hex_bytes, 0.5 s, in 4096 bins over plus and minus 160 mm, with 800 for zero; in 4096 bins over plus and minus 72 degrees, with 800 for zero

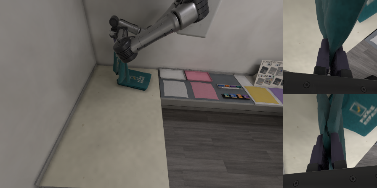R -200 522 1149, 1 100 0, 91 0 40, 9. L -108 520 934, 0 100 0, 91 0 41, 7. Base. Camera 935, 5 72 69, 100 -7 0

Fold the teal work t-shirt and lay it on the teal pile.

800800800800800800F49800800800800800800F08800800802
